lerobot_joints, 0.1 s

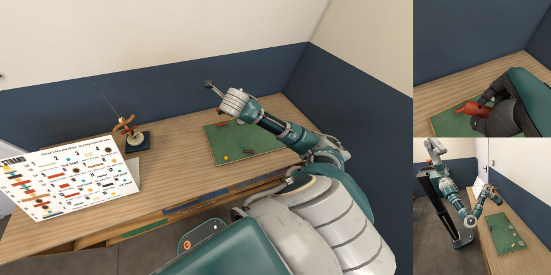R joints 16 58 -16 128 22 -96 102, 499 -318 238, 37 15 -92, 47 -88 5, 7, tips 15 31 125, 15 63 126, 7 44 65, -10 41 59, -21 40 53. Torso joints 726. Base. Head -28 55. Camera 116 -39 687, 51 -26 -82, -46 -89 0
{"j1.pos": 16.1, "j2.pos": 58.1, "j3.pos": -16.3, "j4.pos": 128.1, "j5.pos": 21.7, "j6.pos": -96.3, "j7.pos": 101.8, "grip.pos": 8, "thumb_x.pos": 15.3, "thumb_y.pos": 31.2, "thumb_z.pos": 124.5, "index_x.pos": 15.1, "index_y.pos": 63.2, "index_z.pos": 125.9, "middle_x.pos": 6.7, "middle_y.pos": 43.9, "middle_z.pos": 65.3, "ring_x.pos": -9.8, "ring_y.pos": 41.1, "ring_z.pos": 58.8, "little_x.pos": -21.4, "little_y.pos": 40.5, "little_z.pos": 53.1, "t1.pos": 726.4, "forward.pos": 0.0, "left.pos": 0.0, "turn_left.pos": 0.0, "pan.pos": -27.6, "tilt.pos": 54.7}

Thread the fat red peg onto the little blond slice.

{"j1.pos": 26.9, "j2.pos": 52.6, "j3.pos": -21.9, "j4.pos": 127.5, "j5.pos": 23.4, "j6.pos": -99.6, "j7.pos": 96.0, "grip.pos": 0, "thumb_x.pos": 15.1, "thumb_y.pos": 39.1, "thumb_z.pos": 122.8, "index_x.pos": 16.1, "index_y.pos": 55.5, "index_z.pos": 124.0, "middle_x.pos": 6.6, "middle_y.pos": 43.9, "middle_z.pos": 65.2, "ring_x.pos": -10.0, "ring_y.pos": 40.6, "ring_z.pos": 59.2, "little_x.pos": -21.0, "little_y.pos": 40.5, "little_z.pos": 53.0, "t1.pos": 725.0, "forward.pos": 0.0, "left.pos": -0.1, "turn_left.pos": 0.0, "pan.pos": -27.5, "tilt.pos": 54.7}
